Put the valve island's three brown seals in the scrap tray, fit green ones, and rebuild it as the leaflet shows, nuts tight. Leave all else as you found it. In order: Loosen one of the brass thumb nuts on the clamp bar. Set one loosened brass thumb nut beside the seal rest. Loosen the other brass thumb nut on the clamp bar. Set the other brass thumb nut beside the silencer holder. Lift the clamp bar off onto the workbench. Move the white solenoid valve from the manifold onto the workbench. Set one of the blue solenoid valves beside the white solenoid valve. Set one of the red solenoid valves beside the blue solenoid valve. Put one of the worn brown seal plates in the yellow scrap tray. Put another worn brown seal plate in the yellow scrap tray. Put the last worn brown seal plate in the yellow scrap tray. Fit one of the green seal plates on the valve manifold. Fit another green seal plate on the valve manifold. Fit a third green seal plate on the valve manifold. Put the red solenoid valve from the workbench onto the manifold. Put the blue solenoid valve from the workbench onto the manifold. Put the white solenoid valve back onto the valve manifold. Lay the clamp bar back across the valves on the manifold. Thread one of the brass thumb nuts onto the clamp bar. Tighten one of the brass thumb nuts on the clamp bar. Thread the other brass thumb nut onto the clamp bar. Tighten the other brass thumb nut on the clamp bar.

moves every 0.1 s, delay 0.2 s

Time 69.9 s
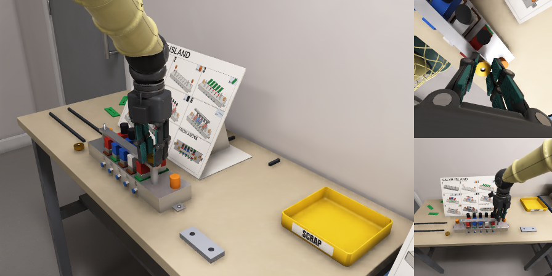C525 R471607458500600499599500484026e447484360

R500497500500447500500
R500497500500446499500e509521486
R501497500500446499500
R500499499500446500500e508519489
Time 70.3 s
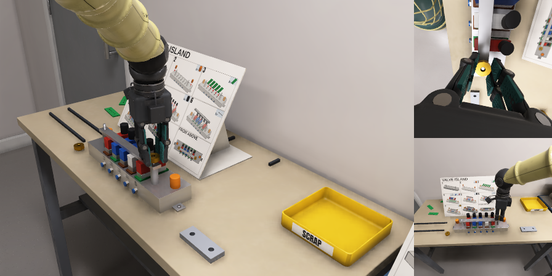C525 R471607458500600500580500560026e451494353

R500500500500447500500
R500500500500447500500e507517491
R500499500500448499500
R500499500500449499500e505514493
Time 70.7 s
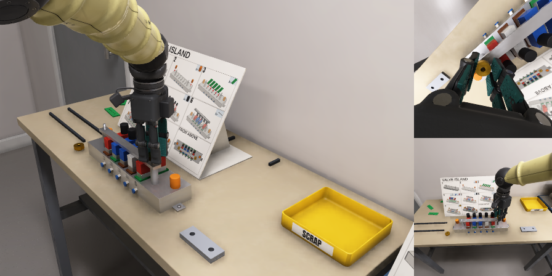C525 R471606458500600500511500599026e454501348

R500498500499449499500
R500498500499448500500e505514495
R501498500500449500500
R501499500500464500500
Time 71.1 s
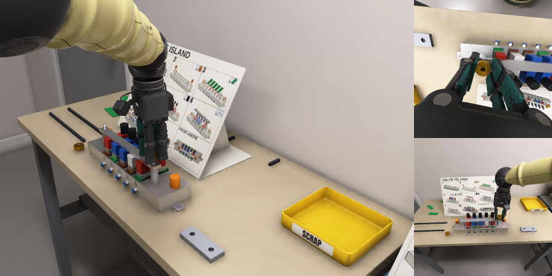C525 R471605458501600500438501578026e456507346

R500500499500485499500
R500500500
hold
R501500500499501500500
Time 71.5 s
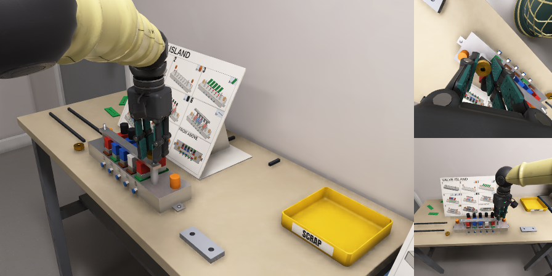C525 R471605458501600501411500545026e457509344

R501495500499509500500
R500489500499521500500
R500484497500535500500e493488497
R500482494500545500500e491488494
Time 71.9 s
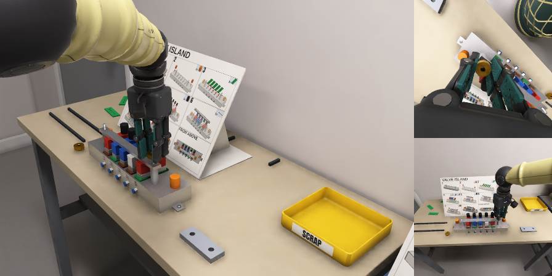C525 R472603458501600500415501553026e456507345

R504488486500549501500e489487489
R508498478500550501500e489492484
R511508473500551500500e491499480
R512516470500551500500e492502480
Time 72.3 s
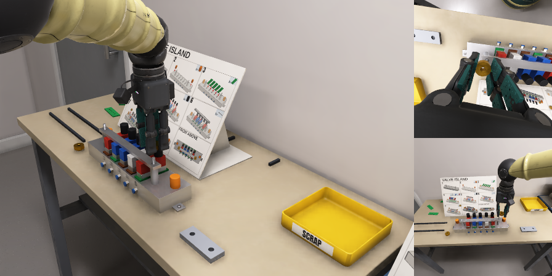C525 R473598454500600500467500594026e451503339

R512522470500551500500e493503481
R511528470500550501500e495506484
R509534474499544500500e498507488
R508538479499535500500e502510495
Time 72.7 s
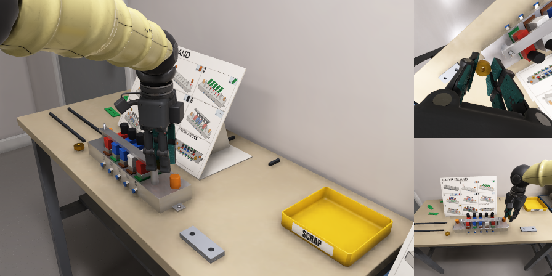C525 R478606440500600500542499591026e448504331

R504538488500522500500e505509501
R501533496e508510506
R499526500e508508508
R499519501e506506507
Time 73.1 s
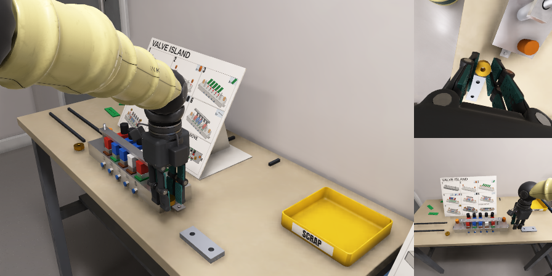C525 R481622432500600500577500564026e450509331

R499514501500500500500e505505504
R500510500e504506503
R500505500
hold
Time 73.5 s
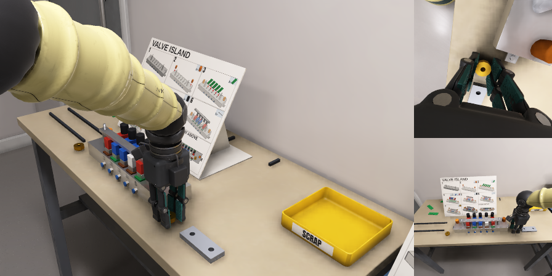C525 R481630433500600500577500564026e453511333

hold
R499501501
R499502501
hold
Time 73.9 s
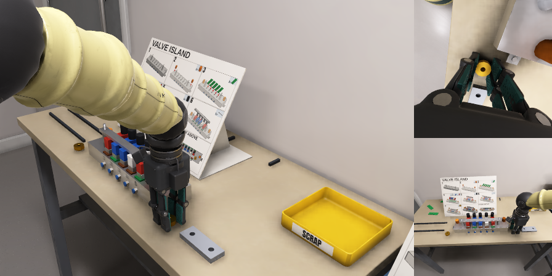C525 R481631433500600500577500564026e453511333

R500503500
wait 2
R500501500
R500501500500500500518
R500500500
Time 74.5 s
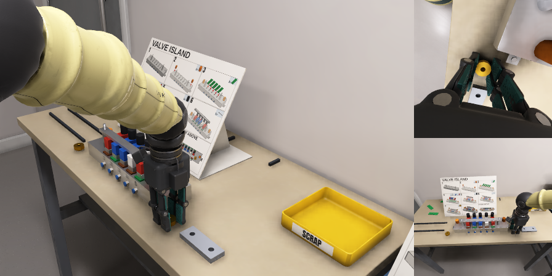C525 R481631433500600500577500564026e453511333

hold
R499499501
hold
hold
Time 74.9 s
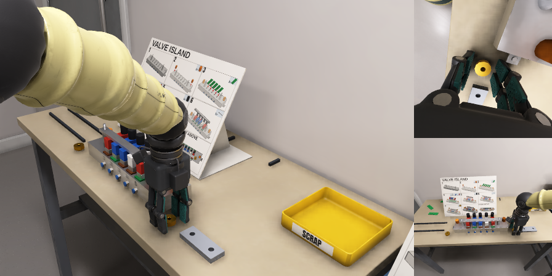C525 R481631433500600500577500564044e453511333

hold
R500493500
R500484500
R499474500
R498467502500500500482e491490491
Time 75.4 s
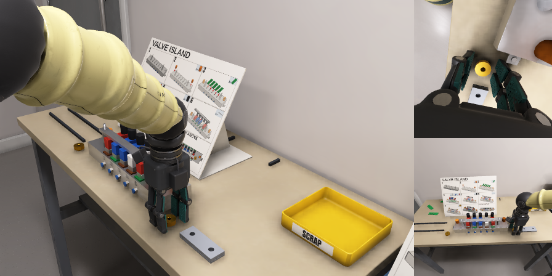C525 R481629433500600500577500564044e452510332

R495460508e491487496
R491457516e492482504
R487459525e495478514
R483464532e498477522
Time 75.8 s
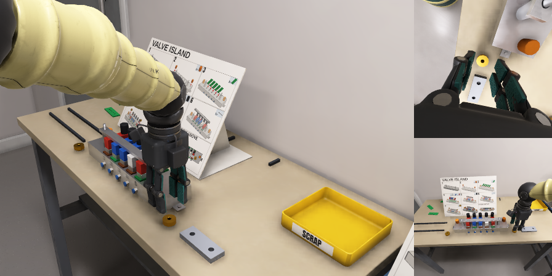C525 R480614435500600501577499564025e448504331

R480471537499500500500e501476531
R478479541e503479536
R477486544e504481540
R476490544e503483542
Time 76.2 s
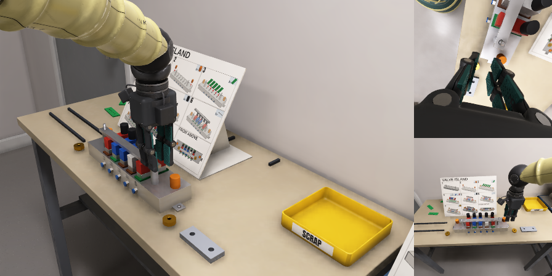C525 R472600449501600500577500564026e448494343

R477492542e502485540
R479495537e502489536
R485504527e504496528
R492513516e505501518
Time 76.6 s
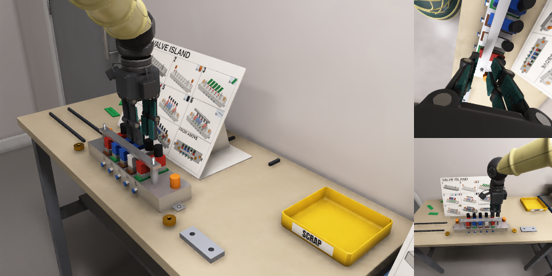C525 R462595468501600499577500564026e449487361

R497513507e505504509
R499508501
R500503500
hold
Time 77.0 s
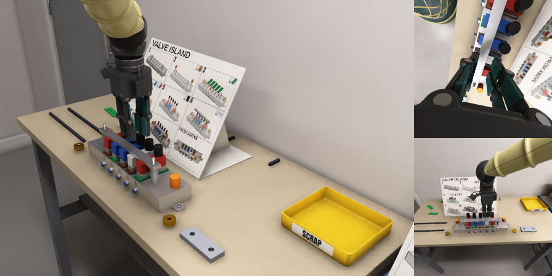C525 R459600474500600499577500564026e451488367

hold
hold
R498505499
R496511498
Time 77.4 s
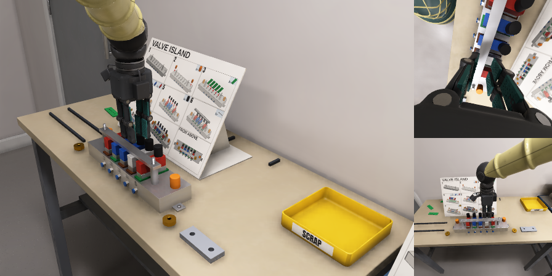C525 R459600474500600500577500564026e451488367

R497518499
R499522500
R500519500
R500512500e504506503
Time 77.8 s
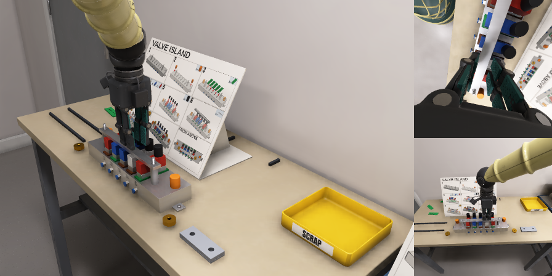C525 R458607473500600500577500564026e453490369

R499506500e503505500
hold
hold
R500499500500500500474
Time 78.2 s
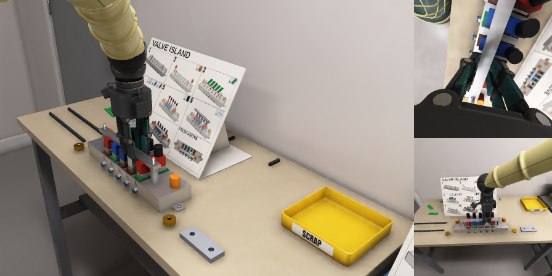C525 R458611473500600500577500564026e454492370

hold
hold
hold
R499500501
